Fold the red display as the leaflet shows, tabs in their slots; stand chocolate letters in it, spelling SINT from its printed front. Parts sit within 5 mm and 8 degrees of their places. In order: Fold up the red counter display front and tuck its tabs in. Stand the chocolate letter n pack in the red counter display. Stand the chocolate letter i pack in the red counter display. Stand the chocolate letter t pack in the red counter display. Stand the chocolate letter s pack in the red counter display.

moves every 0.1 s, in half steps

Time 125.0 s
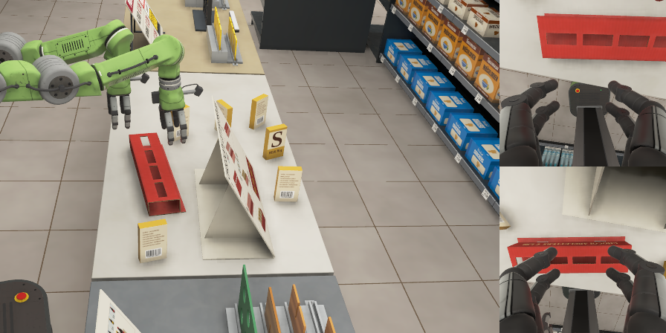C533 R465718624508600503531500405072t519456646i518544647m482544646r482456647e397661579 L423719642500600500531500405071t519544646i518456647m482456647r482544646e347674639

R499498496500502500500t500501500 L496498503500498500500t500499500i500501500r500499500
R499498484500512500500t500505500i500495500m500495500r500505500 L493498516500496500500t500495500i500505500m500504499r500495500
R497498464502528502500 L490498534500490500500
R496498436503550504500t500505500i500495500m500495500r500505500 L487496561500482500500t500495500i500505500m500505500r500495501
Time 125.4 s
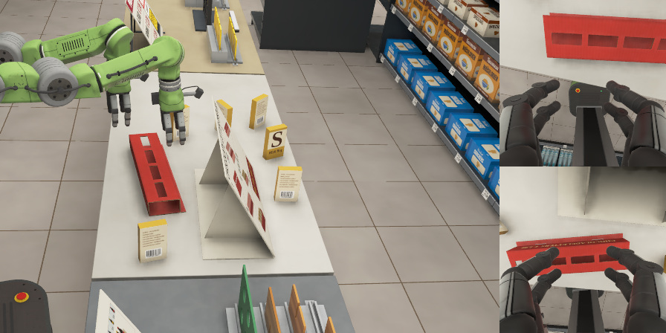C533 R465717621508600503521501402065t519460646i518541647m482541646r482459647e396662576 L422719646500600500534500406064t519540646i518460647m482459646r482540646e347674640

R495500411503570504500t500504500i500495500m500495500r500505500 L482494589500476500500t500496500i500505500m500505500r500495500
R497500397505584505500i500495500m500495500r500505500 L479494604500474500500t500499500i500501500m500501500r500499500
R497500389505590505500t500514498i500480496m500480497r500520496 L478496612500472500500t500491499i500513498m500513498r500487498
R496500385503592506500t500503500i500495500m500495500r500505500 L479496614502470500500t500499500i500501500m500502500r500499500
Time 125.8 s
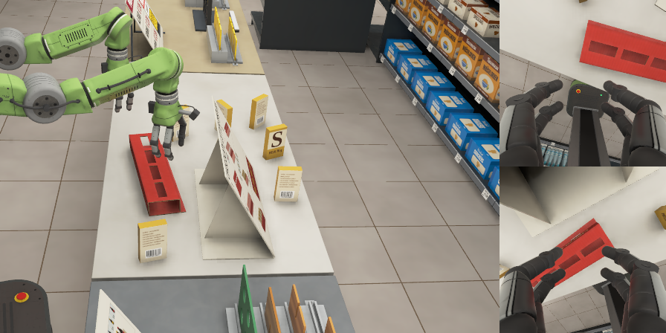C533 R465717599506600503463505407049t519467646i518532646m482532646r482468646e392668565 L418718668500600499552499415054t519535646i518465646m482464646r482535646e346673647

R496502383501594506500t500497501i500504501m500504501r500497501 L477496616502470500500t500493499i500510498m500510499r500490499
R498502384501594506500 L477496616502470500500t500503501i500496501m500497501r500504501
R498500384501592506500i500505500 L477496614502470502500
R496500383501592506500m500502500r500498500 L480494608502472500500i500494501
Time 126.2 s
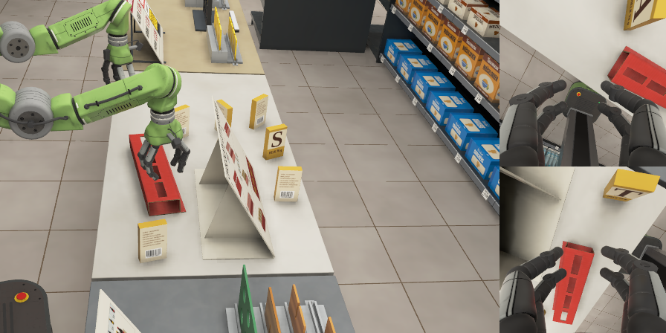C533 R464718574504600502411504454054t519464647i518535647m482535647r482466647e389672555 L414718693500600499570499429051t519534647i518467647m482467646r482533646e348672657

R496502385499592506500 L481496595502474500500
R496502391499588506500 L484496568502482500500
R497500401499580504500 L490496543502488500500m500499500
R498500425498560502500 L494498520
